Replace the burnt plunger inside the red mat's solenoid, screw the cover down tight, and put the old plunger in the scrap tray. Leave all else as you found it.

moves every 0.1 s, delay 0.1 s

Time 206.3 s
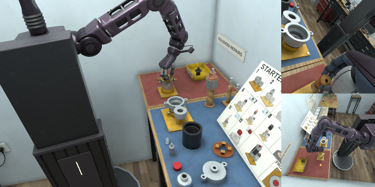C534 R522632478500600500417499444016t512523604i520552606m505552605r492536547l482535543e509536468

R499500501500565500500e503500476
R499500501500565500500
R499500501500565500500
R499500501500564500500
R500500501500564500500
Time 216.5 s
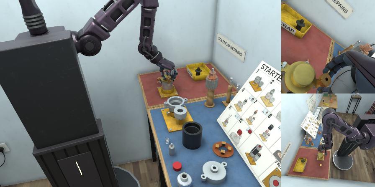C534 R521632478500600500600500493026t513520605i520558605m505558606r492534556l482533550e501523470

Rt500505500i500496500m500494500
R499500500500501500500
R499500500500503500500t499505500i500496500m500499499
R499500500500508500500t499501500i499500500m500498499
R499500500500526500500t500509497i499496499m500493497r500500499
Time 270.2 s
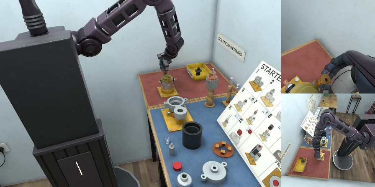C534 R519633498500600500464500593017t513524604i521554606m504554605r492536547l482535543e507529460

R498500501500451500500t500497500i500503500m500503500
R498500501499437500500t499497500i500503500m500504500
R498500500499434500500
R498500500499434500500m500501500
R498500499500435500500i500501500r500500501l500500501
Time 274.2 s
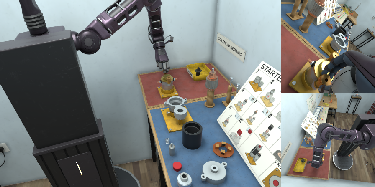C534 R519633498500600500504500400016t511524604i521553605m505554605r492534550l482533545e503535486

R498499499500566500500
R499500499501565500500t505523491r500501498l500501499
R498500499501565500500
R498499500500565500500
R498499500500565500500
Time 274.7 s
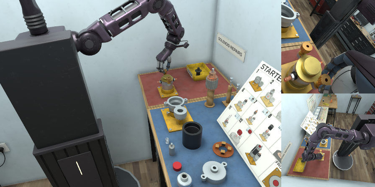C534 R519633498500600500412500453016t512524604i521553605m506554605r492535548l482535543e508540479

R498499500500565500500t505523491i497488496r499501499
R498499500500565500500
R499499500500566500500
R499499500501565500500e496482473
R499499500500562499500
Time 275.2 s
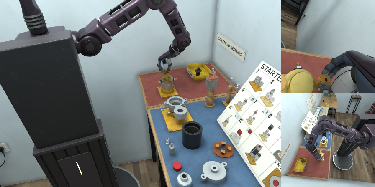C534 R519633498500600500419500559017t513524604i520553605m505553605r491535547l482535543e509534468

R499499500500540500500
R498499500499517500500
hold
hold
Rt503516495i498490497m500494498r500501500
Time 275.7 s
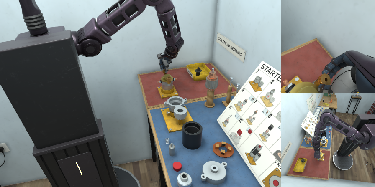C534 R519633498500600500466500594017t513524604i520554605m505554605r491536547l482535543e507529459

hold
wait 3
R498500500500498500500t501508498i499495499m500497499
R498500500500492500500t500501500i500501500m500499500
R498499501500472500500t500498500i500502500m500502500
R498499501500451500500t500497500i500504500m500504500
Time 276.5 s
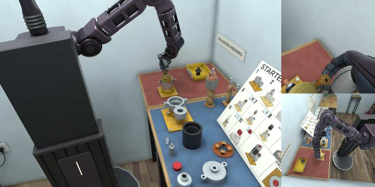C534 R519633498500600500461500592019t513523604i520554606m505554605r491536547l482535543e507530460

R498500501500437500500
R499501500500435500500i500502500
R499500500500434500500
R499500499500435500500
R499499499500434499500r500500501l500500501
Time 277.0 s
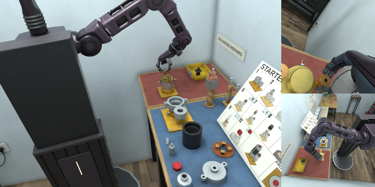C534 R518633499499600501402499520026t513520604i520558605m505558605r491536547l482535543e509537473

R499500499500435499500r500498502l500500502
R499500500499435499500r500498503l500500502
R499500500499435499500r500499502l500500503
R499499500500435499500r500500502l501498504
R499499499500436500500e487486514
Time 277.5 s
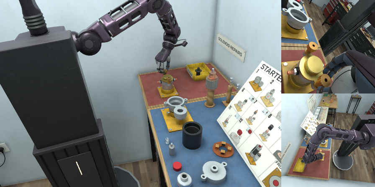C534 R518633498500600500440500420026t513520604i520558605m505558605r491534550l482535545e507540482

R500499499500435500500r500500502l500500501
R500499500500435499500l500500502
R500499500500434499500r500500502
R500499500500435499500
R500499500500435500500r500500502
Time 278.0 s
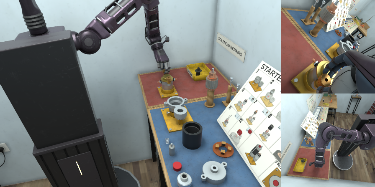C534 R519633498500600500545500411026t513520604i520558605m505558605r492534553l482533549e499531488

R499499500500435500500
R499499500500435500500
R498499500500439500500r500499501
R498500501501459500500
hold
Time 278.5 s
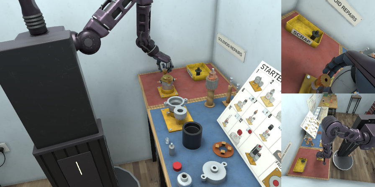C534 R519633498500600499600500500026t513520604i520558605m505558605r492534555l482533550e496524484

hold
R499499501500500499500
hold
hold
R500499500500501500500t499505500i500495500m500495500
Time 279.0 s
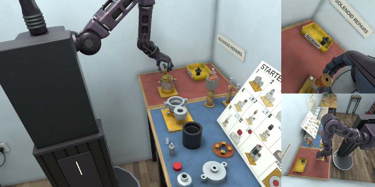C534 R518633498500600500599500515026t513520604i520558605m505558605r492533555l482533550e498524481

hold
R499500501500503500500t500505500i500494500m500495500
R499500500500508500500t501504499i500497499m500498499
R499500500500527500500t502513496i499493498m500494497r500501498l500500499
R500500500500549500500t503521492i498490496m499490495r500500497l501500498
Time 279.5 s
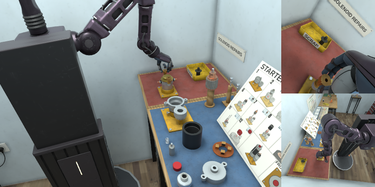C534 R519633498500600500599500511020t512523605i520555606m505555606r492533555l482533550e498524482

R499499500500563499500t503524491i498489496m499489495
R499499500500566500500t503524491i498489496r500500498l501500498
R499499499500565500500r500500498l500500498
R499499499500565501500m500489496r500500498l500500498
R498500499500566500500r500500498l500500498
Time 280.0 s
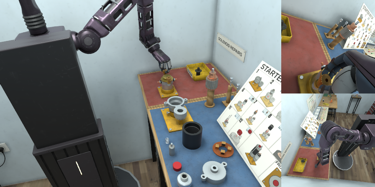C534 R519633499501600500565500424017t511524604i520553605m505554605r492534552l482533547e496528490

R498500499500565500500
R498499499500566500500r500500498l500501498
R498499499501565501500
R498500499501565500500
R497499500500565500500t505523491r500501499l500501499
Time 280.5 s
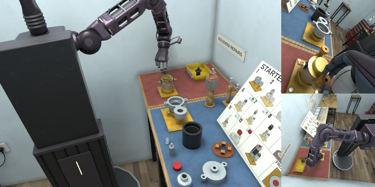C534 R519633498500600500460500408017t512524604i520553605m505554605r492533549l482534544e505538485

R497499500500565500500
R497500500500565500500
R498499500501565500500
R498499500501565500500m500490496r500501499
R498499501501565500500
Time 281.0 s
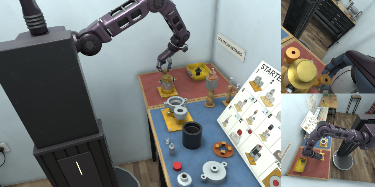C534 R519633498500600500400500496017t513524604i520553605m505553605r492534548l482535543e509539476

R498499501500564500500e497483478
R498499501500565500500
R499499501500561500500
R498499500500541500500
R498499500500518500500
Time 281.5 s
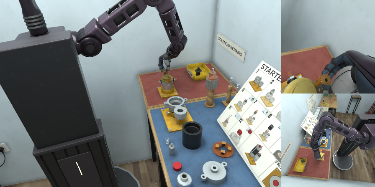C534 R519633498500600500451500587017t512524604i520553605m505554605r492535547l482535543e507531463

hold
hold
R499499501500499500500t505517494i498492497m499491496r500501500
R499499501500495500500t502506499i499497499m500497499
R499499502500477499500t500499500i500501500m500501500r500499500
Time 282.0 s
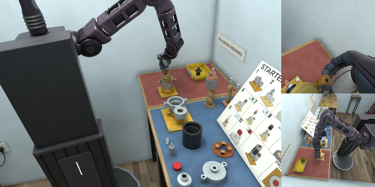C534 R519633498500600500465500594017t511524604i520553605m505555605r492535547l482535543e507530460

R499499502500457499500t500497500i500503500m500503500r500499500
R498500501500445500500i500503500m500504500
R498501500499443500500m500503500
R498500499499442500500
R498500499499442500500
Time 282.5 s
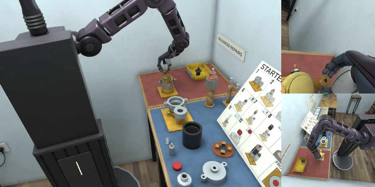C534 R519633499500600500414500552025t511520604i520557605m505558605r492535547l482535543e508534470

R499500500500443500500
R500500500500447500500
R500500500500465500500
R499500500500486500500t501500500r500500502l500500501
Ri500501500r500499503
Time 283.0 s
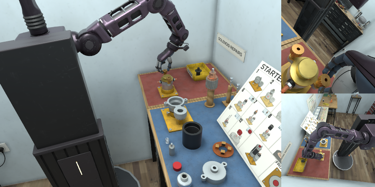C534 R519633499499600500406500466025t511521604i520557605m505559605r492535547l482535543e508540478

R499499499500500499500l500498504
Rt501500500r500499505l500499503
hold
Rt501504500i500496500m500495500r499500504l501499504
R499500500500501500500l501499503
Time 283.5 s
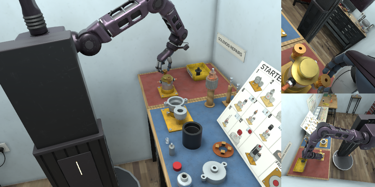C534 R519633498500600500407500464025t512521604i520558605m505559605r492533553l482534547e508540479

Ri499496501m500495500
R498500500500502500500t500499500i499500500m500499500
R498499500500502500500t501509498i499496499m500495498r500500499l500500499
R499499500500502500500t502520494i499491497m499491496r500500498l500500498
R499500500500506500500t503528489i498487495m499488494r500500497
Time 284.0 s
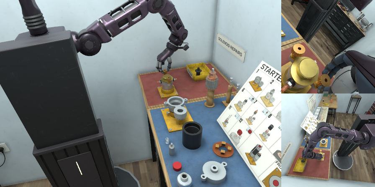C534 R519633498500600500406500466020t512522604i520555605m505554605r491534555l482533550e508540478

R499500500500515500500l501500498
R498499500500527500500i498486495m500487494r500500498l501501498
R498499500500539500500r500500498
R498499501500547500500t506526489r500500498l500500498
R498499501500550500500t508527489i497488496r500500498l500500498
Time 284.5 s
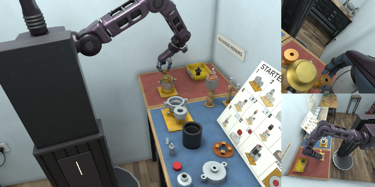C534 R519633498500600500400500499016t509525604i521553605m506554605r491534552l482533546e509539476

R498499501500551500500e498487485
R499499500500550500500t511523491i498490496m499488495r500501498l500501498
R499499500500551500500t513525490i498488496
R499499500500551500500t515526489i497487495m499488495r500501498
R497499497500540500500l500501499
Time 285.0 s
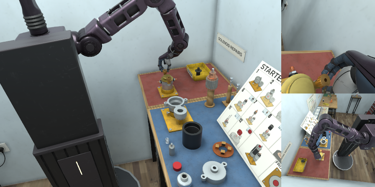C534 R519633499500600500434500575013t505526603i521553605m506551604r492534549l482534543e508532467

R496498496500522500500t516524490i497485494m499492496r500501499
R494498496500506500500t510520492i498487496m499493497
hold
hold
Rt511518493i498487495m500493496r500501500
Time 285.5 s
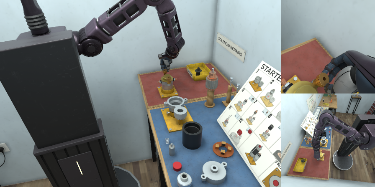C534 R520633499500600500466500594006t503532601i520554605m505548603r492535547l482535543e507530460

Rt511509497i499492497m500498498r500500501l500500501
Rt510494502i499502499m501508501r500499503l501498505
R494499498500498500500t510483504i500509500m501514502r500498506l500499505
R494499498500497500500t511482503i500509500m501514502r500499504l500499505
Rt509486501i500507500m500510501l500499503
R500500501500497499500t502495500i500502500m500504500r500500502l501499502
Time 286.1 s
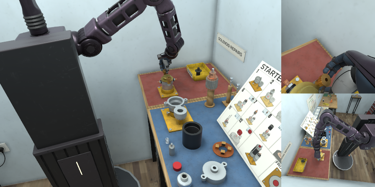C534 R518633498499600500465500594029t512519604i520561605m505561605r492534552l482534548e507529460

Rt499499500m500501500
R499500501500497500500t498502500m500499500r500500502
R498499501500493500500
R498499501500474500500r500500501
R499500501500454499500
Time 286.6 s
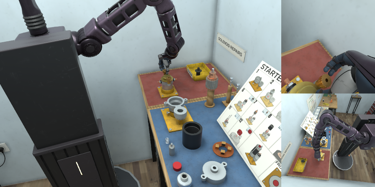C534 R518633498500600500460500592036t513515604i520564605m505564605r492534555l482533550e507530461

R499501501500440500500
R499500500499442500500
R499500499499462500500
hold
R498499499500497500500
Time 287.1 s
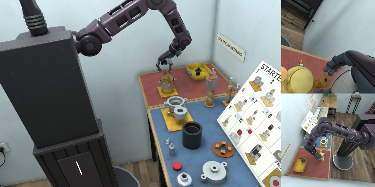C534 R519633499500600500406500533036t513515604i520564605m505564605r492534555l482533550e508536473

R499499500
hold
hold
R499500500500501500500t500505500i500495500m500495500
hold
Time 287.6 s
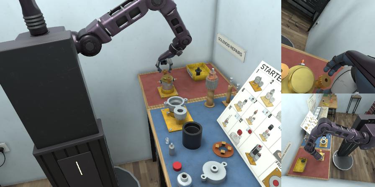C534 R519633498500600500405500531036t513515604i520563605m505564605r492534555l482533550e508537473

R498499500500502500500i500495500m500495500
Rt500504500i500495500m500495500
R499499500500502499500i500495500m500495500
Rt500504500i500495500m500495500
R499500500500501500500t500499500i500495500m500495500
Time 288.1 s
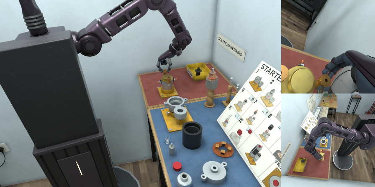C534 R519633498500600500406500533021t513521604i520555605m505556606r492534555l482533550e508536473

R499500500500501500500t500504499i499498499m500497499
R499500500500502500500t501516496i498494498m500493497r500500498l500500499
Rt502526491i498490496m499489494l500500498
R499499500500502500500t503527490i498488496m499487494r500500497
R499499500500503500500t503527489i498486495m499486494l501500498
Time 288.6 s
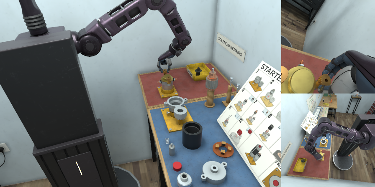C534 R519633498500600500407500535017t513524604i520553605m505553605r492534553l482533548e508536472

R499499500500509500500r500500498l501501498
R499499500500517500500r500500498
R498499501500531500500r500500498l500500498
R498499501500543500500
R499499501501550500500r500500498l500500498
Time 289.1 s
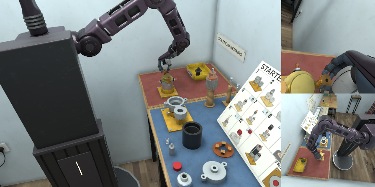C534 R519633498500600500422500562016t509524604i520552605m504553605r492534550l482533546e508534470

R500499501500548499500
R500500501500533499500t512526490m500485493r500501498
R499500500499514500500
Rt515525490m500487494l500501499
hold
